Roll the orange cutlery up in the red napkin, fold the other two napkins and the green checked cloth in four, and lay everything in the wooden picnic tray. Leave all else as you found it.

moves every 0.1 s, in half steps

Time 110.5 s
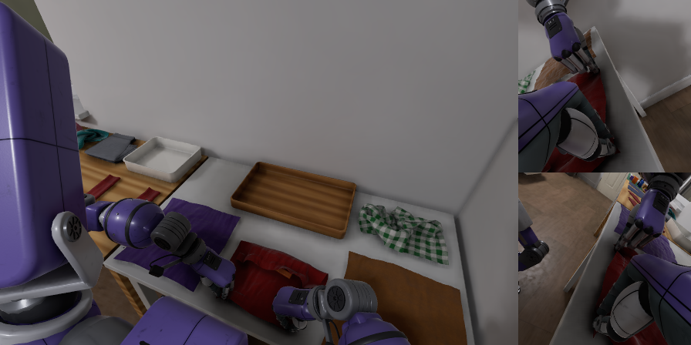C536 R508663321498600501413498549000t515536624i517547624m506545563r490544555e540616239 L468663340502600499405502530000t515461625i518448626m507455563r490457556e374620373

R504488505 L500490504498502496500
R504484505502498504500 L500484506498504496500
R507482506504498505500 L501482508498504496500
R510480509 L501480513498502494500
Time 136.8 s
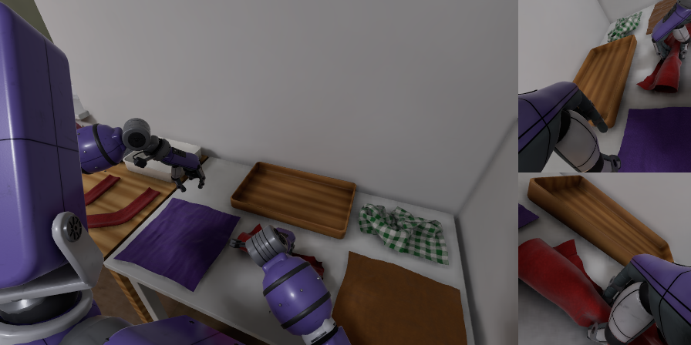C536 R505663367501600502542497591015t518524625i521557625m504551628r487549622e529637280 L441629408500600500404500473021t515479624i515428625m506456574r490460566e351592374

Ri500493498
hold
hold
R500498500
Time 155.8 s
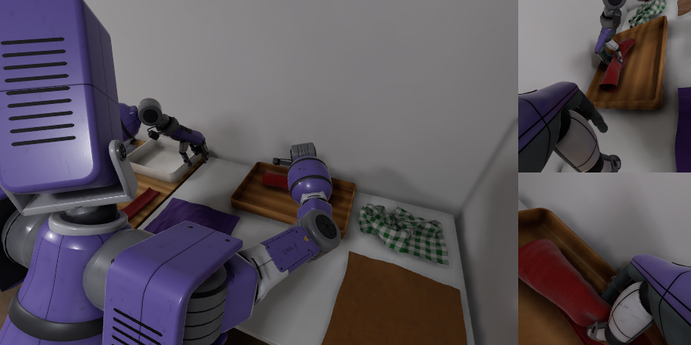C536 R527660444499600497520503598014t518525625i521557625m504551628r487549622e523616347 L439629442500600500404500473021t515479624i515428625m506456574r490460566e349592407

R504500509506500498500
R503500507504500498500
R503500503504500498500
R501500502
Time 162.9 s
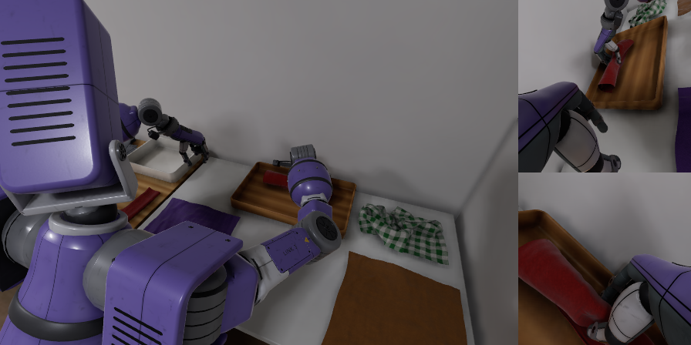C536 R528660446501600502520498598014t518525625i521557625m504551628r487549622e523617346 L439629442500600500404500473021t515479624i515428625m506456574r490460566e349592407

R501502502509500496500
R502500504511500495500
R502500506510500494500
R504504505510500494500
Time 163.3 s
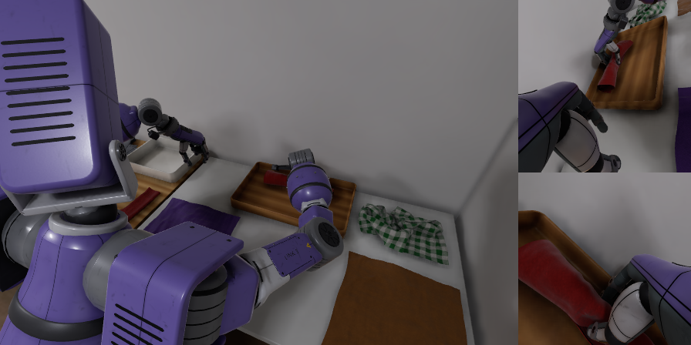C536 R529660447505599510519489598014t518525625i521557625m504551628r487549622e524619344 L439629442500600500404500473021t515479624i515428625m506456574r490460566e349592407

R503504503511500495500
R501502502511500495500
R499500503509500496500
R502500504507500497500
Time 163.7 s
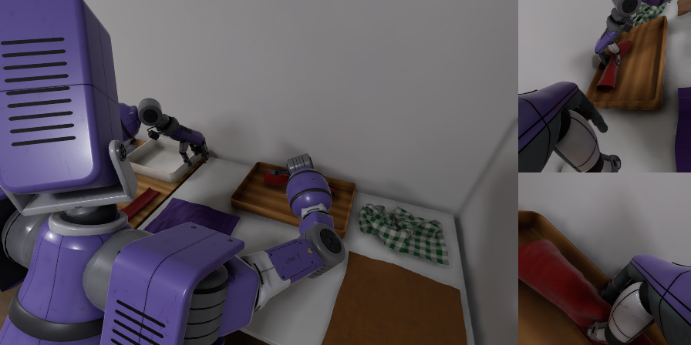C536 R529660447508598516519482597014t518525625i521557625m504551628r487549622e524621341 L439629442500600500404500473021t515479624i515428625m506456574r490460566e349592407

R502502504506500498500
hold
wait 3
R499500498
Rt498515497i499497499m500497497r499503500
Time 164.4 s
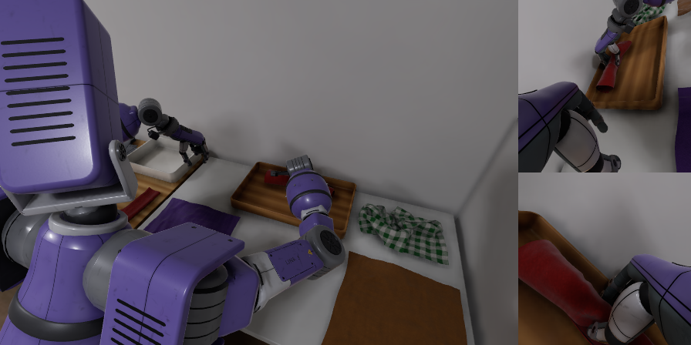C536 R529660448509598519519480596014t518525625i521557625m504551628r487549622e524622341 L439629442500600500404500473021t515479624i515428625m506456574r490460566e349592407

R499498498t497503499i500509500m500512499r499515501
R499498498t497492500i500519500m500520499r499525500
R499498498t498487500i500519500m500524499r500526500
R498498496i500513500m500517498r501515499
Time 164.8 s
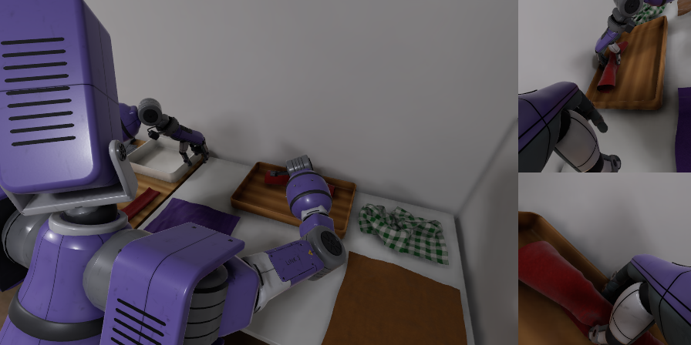C536 R529660447509598519519480596031t515522625i521571626m504566627r486568623e525622340 L439629442500600500404500473021t515479624i515428625m506456574r490460566e349592407

R498496496m500509499r501508499
Rm500503499
R499498498
R499498498
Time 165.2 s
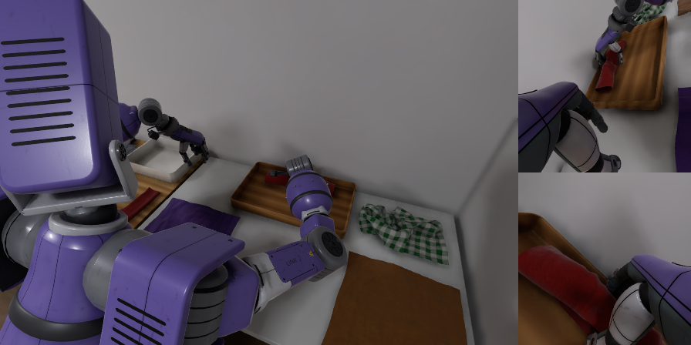C536 R529660447509598519519480596051t515514625i521579626m504579625r487580622e525622340 L439629442500600500404500473021t515479624i515428625m506456574r490460566e349592407

R499498498t500501500
R499498498
R499498498
hold
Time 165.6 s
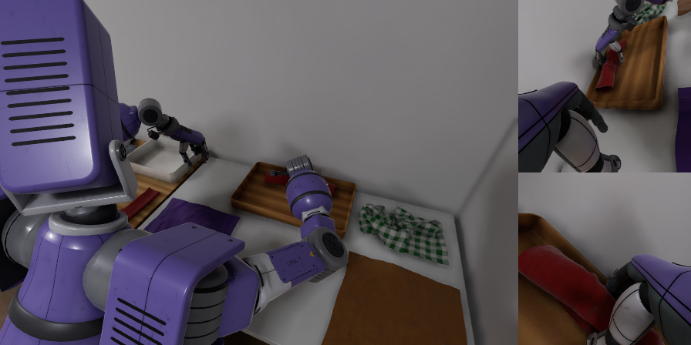C536 R529659446509598519519480596050t515514625i521580626m504579625r487580622e525622339 L439629442500600500404500473021t515479624i515428625m506456574r490460566e349592407

hold
hold
R500498500
R500496500
R500490500
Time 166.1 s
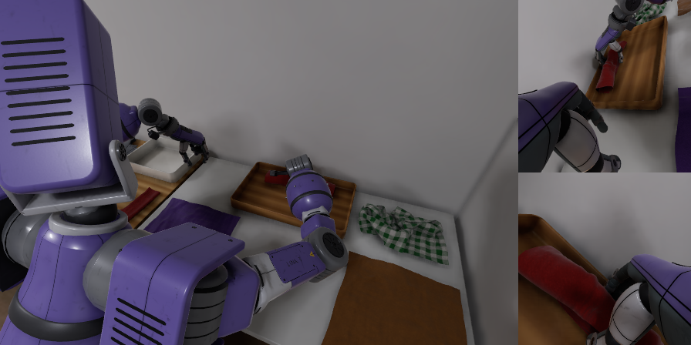C536 R529659446509598519519480596050t515515625i521580626m504579625r487580622e525622339 L439629442500600500404500473021t515479624i515428625m506456574r490460566e349592407

R500486500
R500484500
R499482498
R499480498
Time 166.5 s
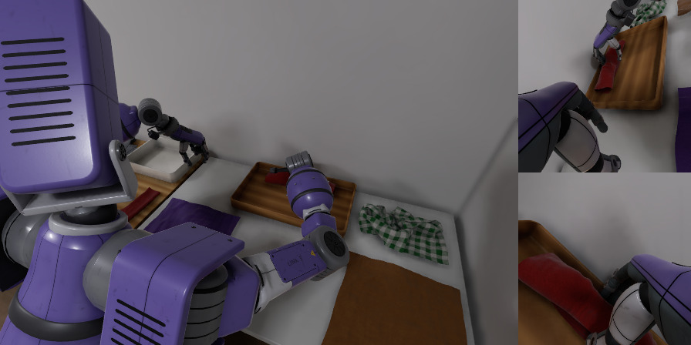C536 R529655446509598519519480596050t515515625i521580626m504579625r487580622e526621339 L439629442500600500404500473021t515479624i515428625m506456574r490460566e349592407

R499478498
R500478496
R501476491
R499476483498498501500
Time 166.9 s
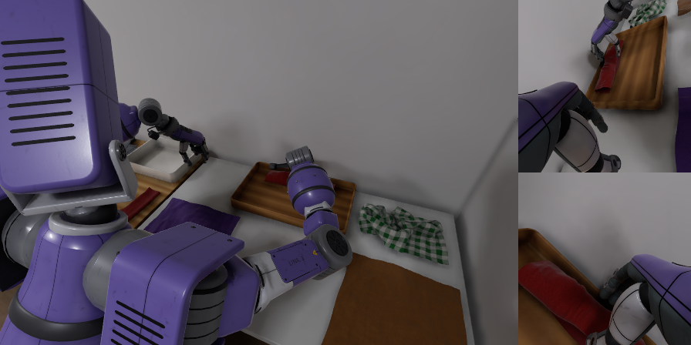C536 R529651445509598519519480596050t515515625i521579626m504579625r487580622e527619339 L439629442500600500404500473021t515479624i515428625m506456574r490460566e349592407

R497476473499496503500
R496474460497492503500e528488469
R499474451494492502500
R498472444494492502500
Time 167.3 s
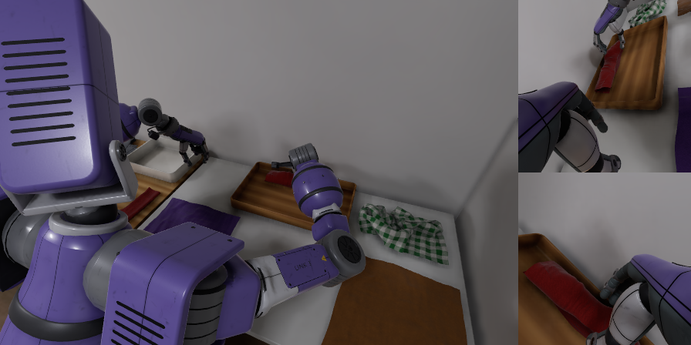C536 R528645437507598517515482597050t515515625i521579626m504579625r487580622e533617333 L439629442500600500404500473021t515479624i515428625m506456574r490460566e349592407

R497474441495490504500
R497472441494490502500
R498474442494490502500
R499474440494490502500
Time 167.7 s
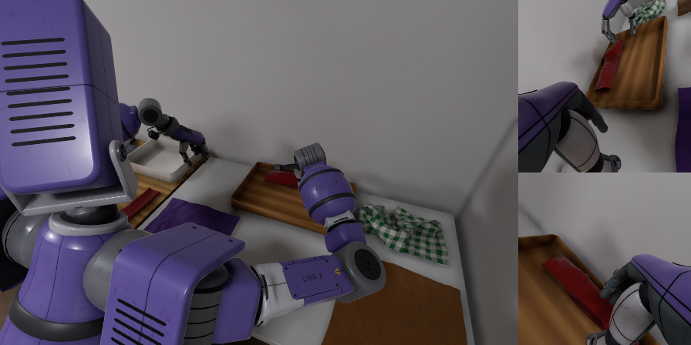C536 R527639424504599515508485599050t515515625i521579626m504579625r487580622e538615323 L439629442500600500404500473021t515479624i515428625m506456574r490460566e349592407

R499474440493490503500
R498472442493490503500
R499476440493488503500
R499480440493486503500
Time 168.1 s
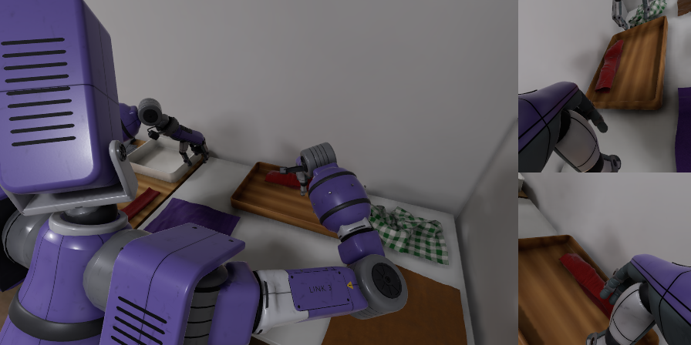C536 R526633411501599510500490599050t515515625i521579626m504579625r487580622e543611313 L439629442500600500404500473021t515479624i515428625m506456574r490460566e349592407

R501482441492486501500
R501484441492484501500e516472454
R501488441491484499500
R503492449491486499500
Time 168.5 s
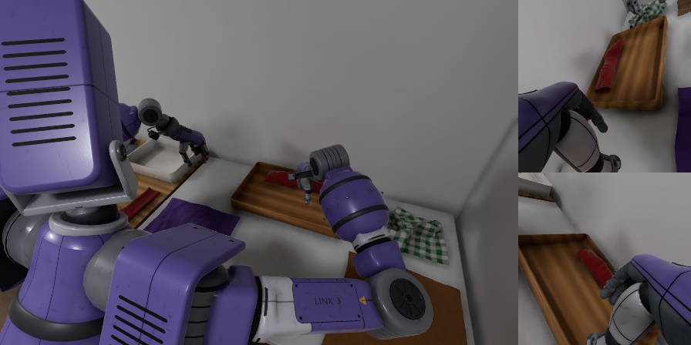C536 R526630398500600505489496599050t515515625i521579626m504579625r487580622e546606303 L439629442500600500404500473021t515479624i515428625m506456574r490460566e349592407

R503494460492488501500
R502496473494490500500
R501498482
hold
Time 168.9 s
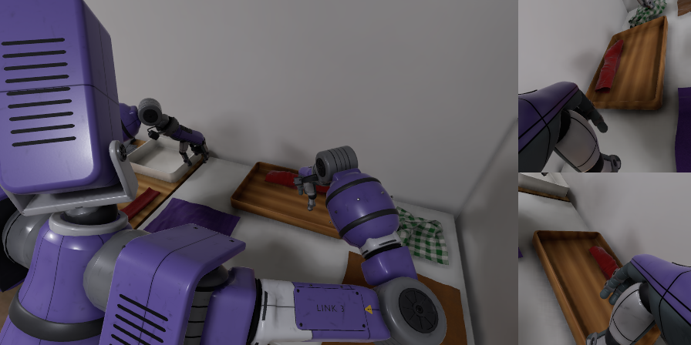C536 R527629391500600500482500598050t515515625i521579626m504579625r487580622e547603298 L439629442500600500404500473021t515479624i515428625m506456574r490460566e349592407

hold
hold
hold
B499500500
B495504500
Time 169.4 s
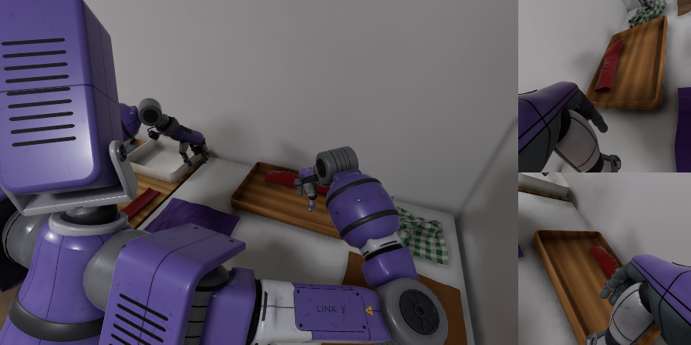C536 R527629391500600500482500598050t515515625i521579626m504579625r487580622e547603298 L439629442500600500404500473021t515479624i515428625m506456574r490460566e349592407

B487511500
B478519501
B470526501
R495496498 B465530501
